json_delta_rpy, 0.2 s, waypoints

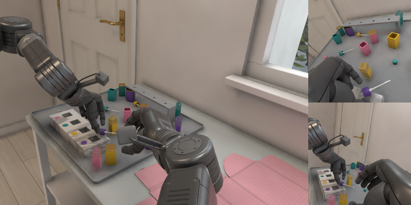R 431 -185 158, -9 71 -70, 66 57 50, 36, tips 15 21 124, 21 72 125, 4 72 125, -12 73 122, -28 75 109. L 485 23 67, 17 -19 -97, -75 -66 0, 17, tips 15 -24 124, 15 -69 125, 6 -44 74, -10 -41 66, -21 -39 60. Base. Camera 149 -551 472, 62 65 -44, 74 -68 5

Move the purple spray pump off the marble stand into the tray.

{"right": {"position": {"x": -0.2, "y": 0.1, "z": 0.2}, "thumb": {"thumb_x": 0.1, "thumb_y": -0.3, "thumb_z": 0.0}, "index": {"index_x": 0.0, "index_y": -0.4, "index_z": 0.2}, "middle": {"middle_x": 0.0, "middle_y": -0.1, "middle_z": 0.0}, "ring": {"ring_x": 0.0, "ring_y": -0.1, "ring_z": 0.0}, "little": {"little_x": 0.1, "little_y": 0.3, "little_z": 0.0}}, "left": {"position": {"x": 1.9, "y": -3.2, "z": -14.0}, "rotation": {"roll": 0.0, "pitch": 0.0, "yaw": 0.1}, "thumb": {"thumb_x": -0.3, "thumb_y": -0.4, "thumb_z": -0.7}, "index": {"index_x": -0.6, "index_y": -0.3, "index_z": 0.1}, "middle": {"middle_x": -0.1, "middle_y": 0.1, "middle_z": 0.0}, "ring": {"ring_x": 0.0, "ring_y": 0.0, "ring_z": 0.1}, "little": {"little_x": 0.2, "little_y": 0.0, "little_z": 0.1}}}
